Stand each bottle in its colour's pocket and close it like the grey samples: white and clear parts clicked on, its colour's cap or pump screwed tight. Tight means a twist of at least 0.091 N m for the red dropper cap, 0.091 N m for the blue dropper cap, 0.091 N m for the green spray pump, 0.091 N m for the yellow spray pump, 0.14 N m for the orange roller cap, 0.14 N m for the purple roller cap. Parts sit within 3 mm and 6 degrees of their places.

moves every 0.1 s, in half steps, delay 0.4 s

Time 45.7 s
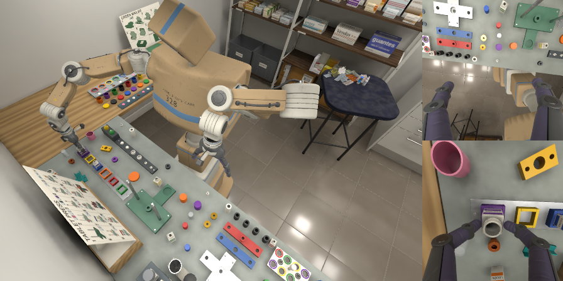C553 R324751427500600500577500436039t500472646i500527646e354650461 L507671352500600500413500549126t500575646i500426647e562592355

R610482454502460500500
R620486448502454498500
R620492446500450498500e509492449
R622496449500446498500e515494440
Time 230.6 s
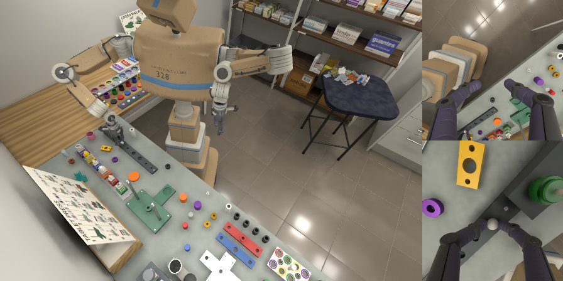C553 R376761443500600500500500600016t500484646i500516647e339657463 L516694417500600500520499402037t500527646i500473647e566605425

R397428474
R383452466e477464540
R376470461502500502500
R376480459
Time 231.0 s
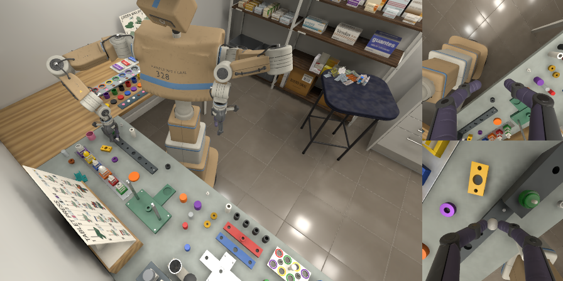C553 R370749442501600499500501600015t500484646i500515646e335651467 L516694417500600500520500402037t500527646i500473647e566605425

R378488459
R388496461
R416508471500500502500
R449520483
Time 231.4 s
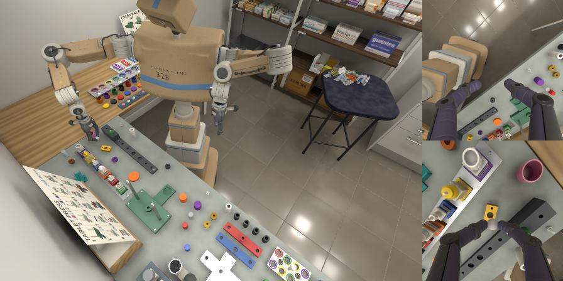C553 R346740435501600500500500600015t500484646i500515646e329643477 L516694417500600500520499402037t500527646i500473647e566606426

R479516493
R496504499
hold
hold
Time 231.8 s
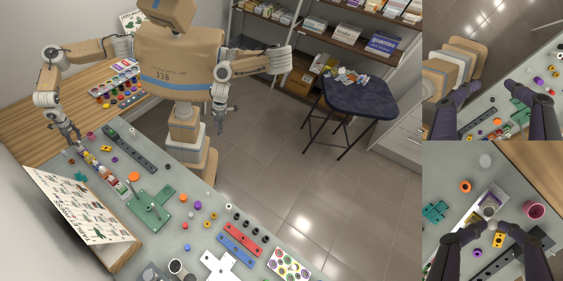C553 R324742427501600500500500600015t500484646i500515646e331644473 L516694417500600499520499402037t500527646i500473647e566606426

hold
hold
R504498501
hold
